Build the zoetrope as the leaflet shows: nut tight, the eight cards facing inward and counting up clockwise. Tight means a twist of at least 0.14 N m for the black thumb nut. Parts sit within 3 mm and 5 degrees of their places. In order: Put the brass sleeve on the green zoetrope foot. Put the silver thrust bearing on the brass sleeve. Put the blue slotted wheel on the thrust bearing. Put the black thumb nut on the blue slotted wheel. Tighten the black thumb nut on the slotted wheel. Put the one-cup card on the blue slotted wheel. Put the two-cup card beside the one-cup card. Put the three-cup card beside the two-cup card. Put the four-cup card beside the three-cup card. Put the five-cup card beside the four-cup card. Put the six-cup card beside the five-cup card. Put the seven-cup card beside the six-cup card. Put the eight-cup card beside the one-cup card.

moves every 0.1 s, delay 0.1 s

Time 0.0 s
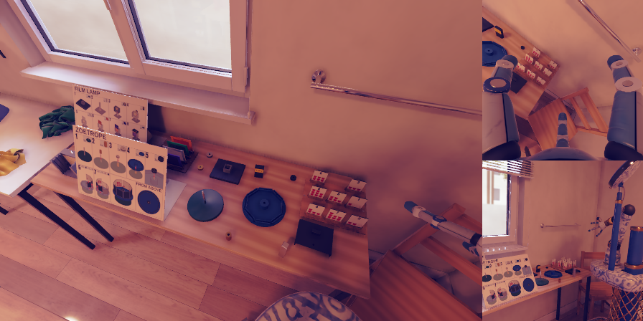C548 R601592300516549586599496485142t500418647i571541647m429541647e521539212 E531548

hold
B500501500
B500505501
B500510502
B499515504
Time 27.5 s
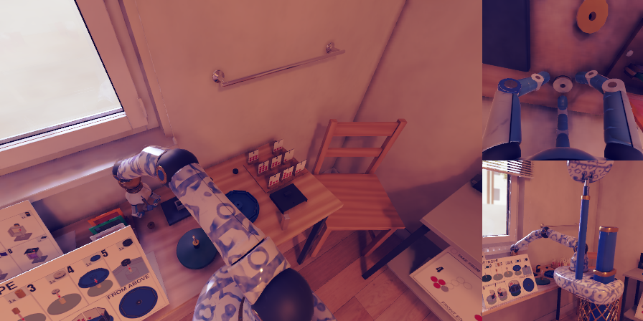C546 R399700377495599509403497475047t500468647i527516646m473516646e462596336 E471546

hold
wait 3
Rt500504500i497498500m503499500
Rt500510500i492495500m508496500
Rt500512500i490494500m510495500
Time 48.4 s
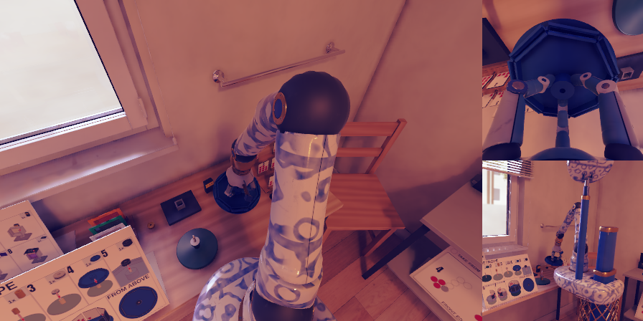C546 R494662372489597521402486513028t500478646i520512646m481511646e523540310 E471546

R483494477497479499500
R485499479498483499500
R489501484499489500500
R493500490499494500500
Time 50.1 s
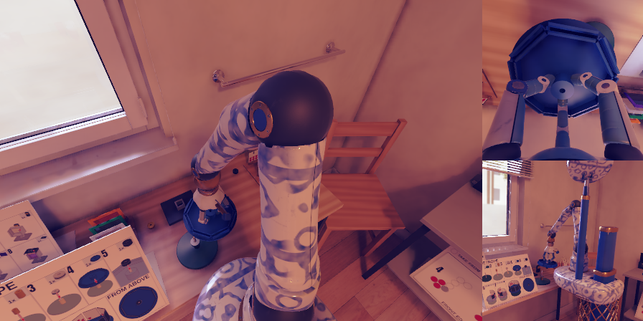C546 R469664345495600506401496487028t500478646i520511646m481511646e511538306 E471546

R474508476495500496500
R478508480496499497500
R483509485498499498500
R489511489498499498500
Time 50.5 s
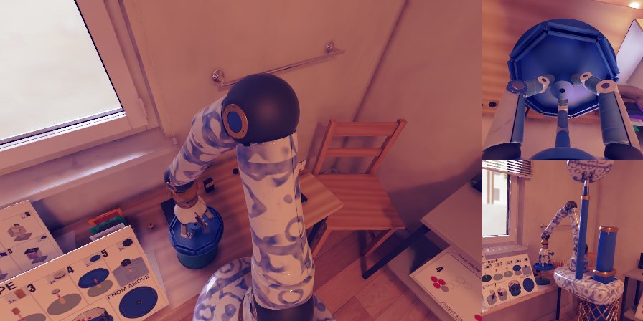C546 R460668336501600501401501486028t500478646i520511646m481511646e503541310 E471546

R494509494m516486490
R498506498
R500503500
hold
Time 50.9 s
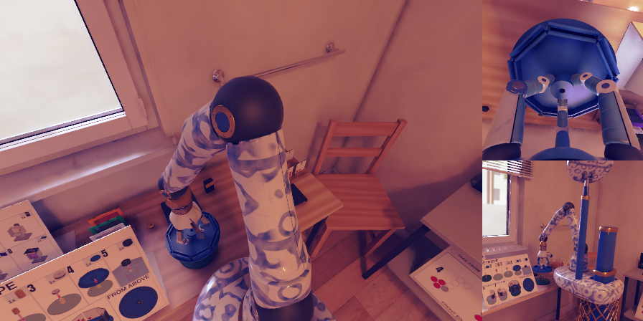C546 R458671335502600500401502486028t500478646i520511646m481510646e501543313 E471546

hold
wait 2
R500500500
R500502500
R500503500
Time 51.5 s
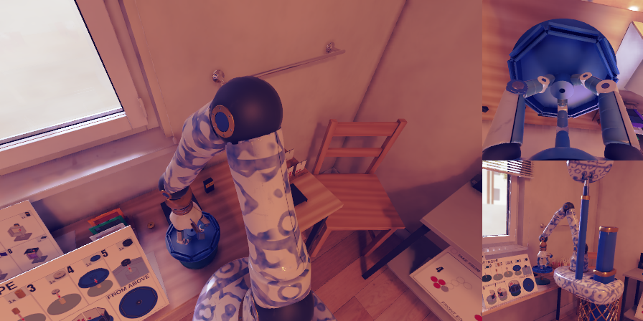C546 R458672335502600500401501486028t500478646i520511646m481510646e500543313 E471546

R500504500
R500505500
R500505500
R500505500
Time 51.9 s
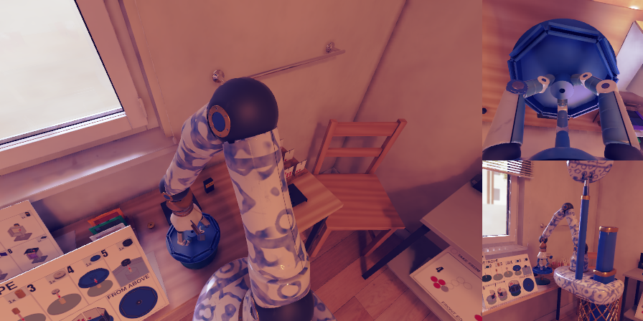C546 R458674335501600500401501486028t500478646i520511646m481510646e499545315 E471546

R501505500
R500504500
R500504499t500518491i482485489
R500499500
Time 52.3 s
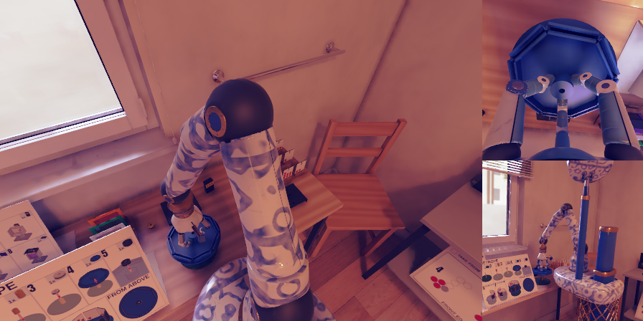C546 R458676335501600500401501486028t500477646i519511646m481510646e498546316 E471546

Rt500520490m517487490
hold
hold
hold
hold
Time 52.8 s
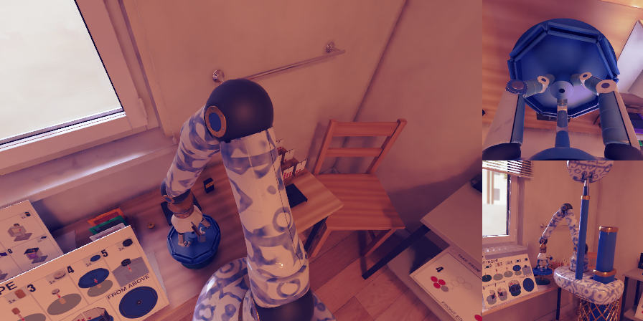C546 R458676335501600500401501486028t500478646i520511646m481510646e498545316 E471546

Ri481485489m518486489
R500499498
R501500497
hold
R502500500
R502501502
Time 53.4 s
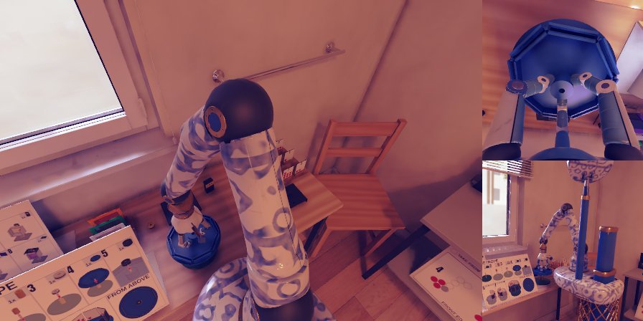C546 R458676334501600500401501486028t500478646i519511646m481510646e498545315 E471546

R502500503
R500500503
R499500503500501500500
R498500502
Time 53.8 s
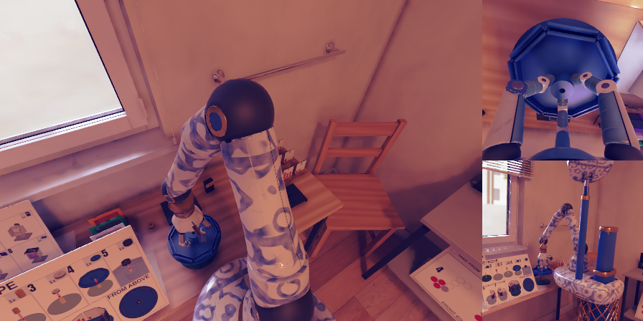C546 R458676335501600500401501486028t500478646i520511646m482511646e498545316 E471546

R497500500
R497500499m516485490
R499500497
R501500497t500521490i481485488
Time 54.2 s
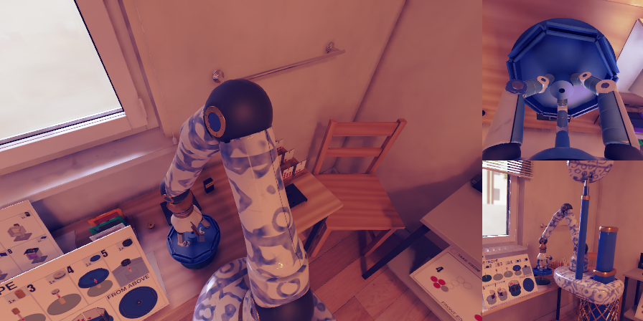C546 R458676335501600500401501487028t500477646i520510646m481510646e498545316 E471546

R502499498m517486489
R502499500
R501500501
hold
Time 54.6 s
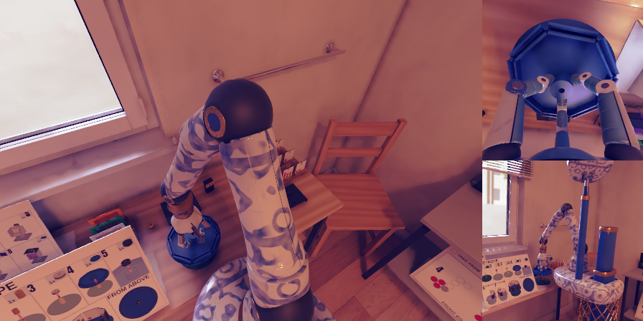C546 R458676334501600500401501486028t500477646i520510646m481510646e498545316 E471546

hold
hold
R500500501
R500501501
R500502500
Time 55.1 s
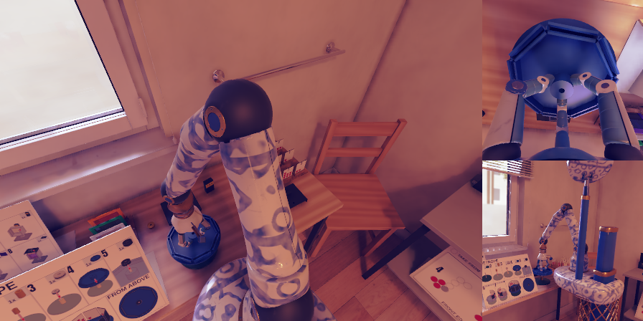C546 R458677335501600500401501487028t500477646i520510646m481510646e498546316 E471546

R501503500
hold
hold
R500505500
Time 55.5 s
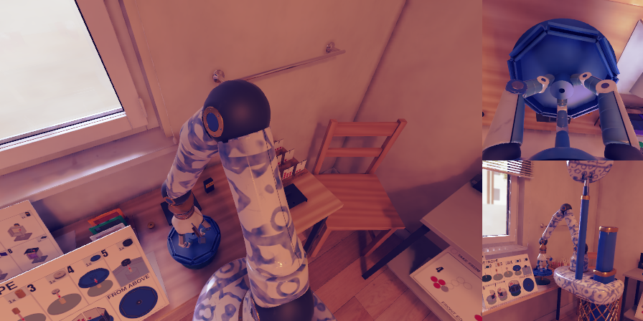C546 R458678335501600500401501487028t500477646i520510646m481510646e497546317 E471546

R500510500
R500512500
R501511500
R501508500
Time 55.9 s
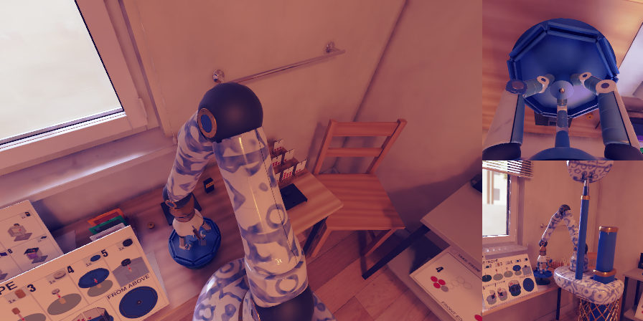C546 R458683335501600500401501486028t500477646i520510646m481510646e494549319 E471546

R501504500m516486490
R501502500
hold
hold
R500499500
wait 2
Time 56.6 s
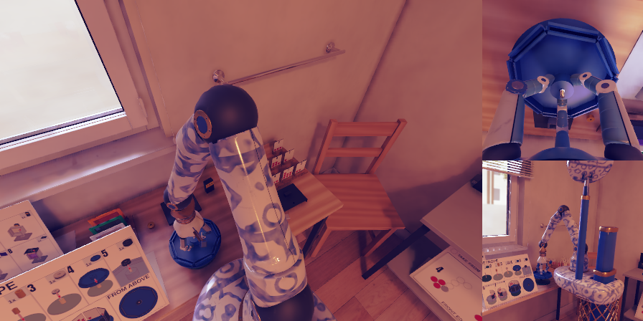C546 R458684335501600500401501487028t500477646i520510646m481510646e493549320 E471546

hold
R501500500t500513494i489490494m510491495
R501501500500499500500t500502499i498498499m502498499
Rt500499500i501500500m499500500
R500501500500500500500t500498500i501500500m499500500
R500501500500501500500t500498500i501500500m499500500
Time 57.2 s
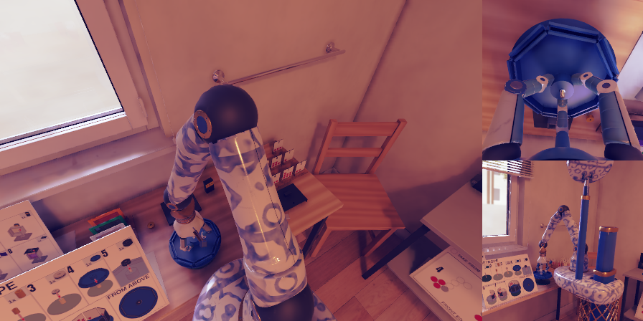C546 R458684335501600500401501486032t500475646i521512646m479511646e493549320 E471546

R500499500t500498500i502501500m498501500
R501491500t500495500i504502500m495503500
R501482500t500496500i504503500m495503500
R502471503501500501500i503502500
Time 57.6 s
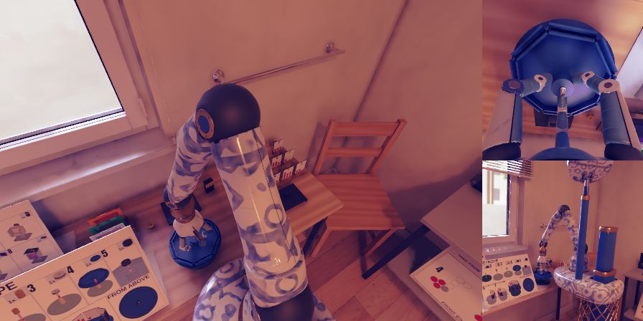C546 R458680335501600500401501487041t500471646i524514646m476513646e495547318 E471546

R504464508503501503500
R513469524510504508500m500501500
R522479542516507513500
R525491553516508512500
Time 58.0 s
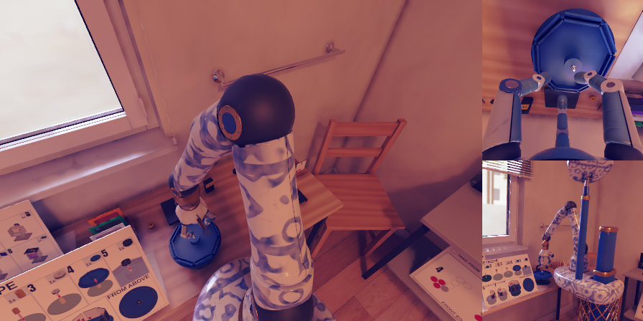C546 R463667346490598514401491492043t500470646i526515646m474515646e506539307 E471546

R525498556513507507500
R523501558509506502500
R523501559505504499500
R524502560503502498500
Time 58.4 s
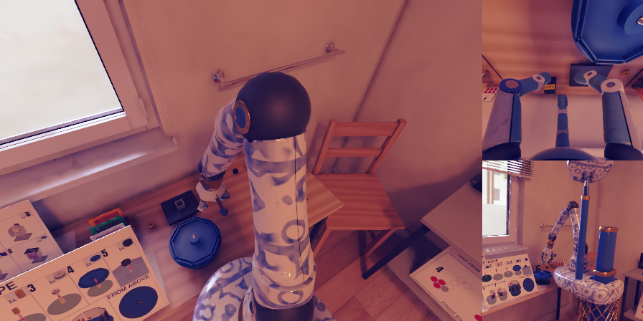C546 R474667371487595528401487498043t500470646i526515646m474515646e510542314 E471546

R524502560503501499500
R523501560503500500500
R524502560502499501500
R524503560500498501500
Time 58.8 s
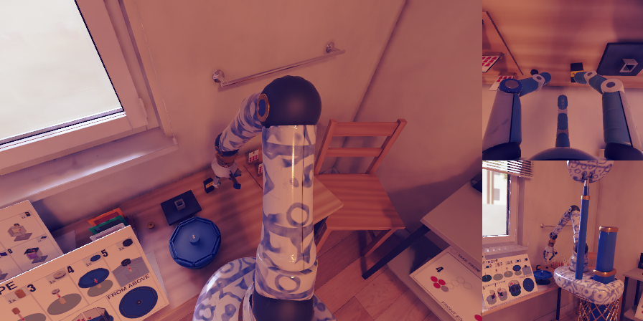C546 R484668396487594530401487498043t500470646i526515646m474515646e520551327 E471546

R523505559497498501500
R520514553496498499500
R516523544496498498500
R510528529497498498500
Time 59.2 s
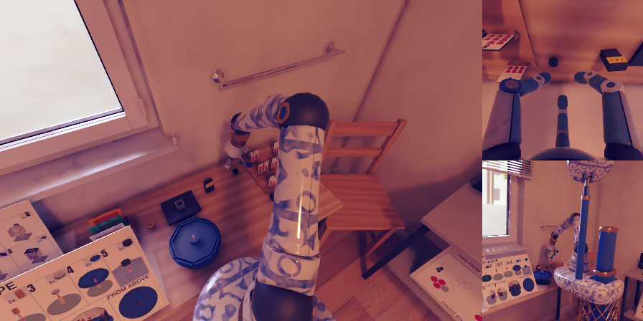C546 R493674419487596523401488495043t500470646i526515646m474515646e529568342 E471546

R506528516499498498500
R502523507500499498500
R500515503
R500507501
